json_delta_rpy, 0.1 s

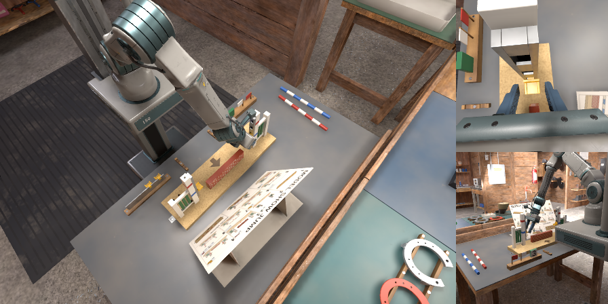R 497 167 883, -1 51 -86, 100 1 -1, 44. Base. Camera 813 -243 1686, -36 34 -87, 73 69 -3

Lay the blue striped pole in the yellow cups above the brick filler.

{"arm": {"position": {"x": -0.1, "y": -3.7, "z": 5.7}}}
